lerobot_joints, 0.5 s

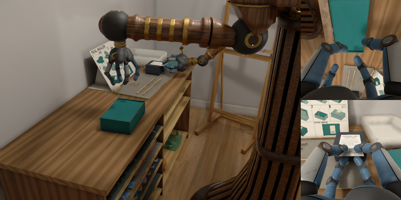R joints 90 80 -135 83 -89 -33 -51, 675 -728 89, 97 -6 -23, -20 -69 -69, 30, tips 0 -25 179, 25 0 179, 0 25 179, -25 0 179. L joints 20 94 -101 91 95 -79 -61, 688 -15 228, -2 0 -100, 66 75 -1, 103, tips 0 52 179, 24 0 179, 0 -71 179, -25 0 179. Torso joints 349. Base. Camera 46 1281 803, 32 -84 -43, -94 -35 0
{"right_j1.pos": 89.6, "right_j2.pos": 79.6, "right_j3.pos": -135.3, "right_j4.pos": 83.2, "right_j5.pos": -89.4, "right_j6.pos": -33.1, "right_j7.pos": -51.0, "right_grip.pos": 15, "right_thumb_x.pos": 0.0, "right_thumb_y.pos": -24.6, "right_thumb_z.pos": 179.0, "right_index_x.pos": 24.5, "right_index_y.pos": 0.2, "right_index_z.pos": 178.7, "right_middle_x.pos": 0.2, "right_middle_y.pos": 24.9, "right_middle_z.pos": 178.6, "right_ring_x.pos": -24.8, "right_ring_y.pos": -0.3, "right_ring_z.pos": 178.5, "left_j1.pos": 19.9, "left_j2.pos": 94.4, "left_j3.pos": -101.4, "left_j4.pos": 91.0, "left_j5.pos": 95.4, "left_j6.pos": -78.9, "left_j7.pos": -61.1, "left_grip.pos": 53, "left_thumb_x.pos": 0.0, "left_thumb_y.pos": 51.7, "left_thumb_z.pos": 179.2, "left_index_x.pos": 24.4, "left_index_y.pos": -0.2, "left_index_z.pos": 178.9, "left_middle_x.pos": 0.0, "left_middle_y.pos": -71.0, "left_middle_z.pos": 178.8, "left_ring_x.pos": -24.8, "left_ring_y.pos": 0.0, "left_ring_z.pos": 179.1, "t1.pos": 348.8, "forward.pos": 0.0, "left.pos": 0.0, "turn_left.pos": 0.0}

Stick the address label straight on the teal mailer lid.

{"right_j1.pos": 89.7, "right_j2.pos": 79.6, "right_j3.pos": -135.3, "right_j4.pos": 83.5, "right_j5.pos": -89.2, "right_j6.pos": -33.0, "right_j7.pos": -51.3, "right_grip.pos": 15, "right_thumb_x.pos": 0.0, "right_thumb_y.pos": -24.3, "right_thumb_z.pos": 179.5, "right_index_x.pos": 24.9, "right_index_y.pos": 0.2, "right_index_z.pos": 179.2, "right_middle_x.pos": 0.2, "right_middle_y.pos": 24.9, "right_middle_z.pos": 178.7, "right_ring_x.pos": -24.7, "right_ring_y.pos": -0.3, "right_ring_z.pos": 178.6, "left_j1.pos": 20.1, "left_j2.pos": 94.4, "left_j3.pos": -101.4, "left_j4.pos": 91.2, "left_j5.pos": 95.4, "left_j6.pos": -78.9, "left_j7.pos": -61.1, "left_grip.pos": 30, "left_thumb_x.pos": 0.0, "left_thumb_y.pos": 26.4, "left_thumb_z.pos": 179.3, "left_index_x.pos": 24.8, "left_index_y.pos": -0.1, "left_index_z.pos": 179.1, "left_middle_x.pos": 0.0, "left_middle_y.pos": -48.6, "left_middle_z.pos": 178.9, "left_ring_x.pos": -24.7, "left_ring_y.pos": 0.0, "left_ring_z.pos": 178.9, "t1.pos": 348.8, "forward.pos": 0.0, "left.pos": -0.1, "turn_left.pos": 0.0}
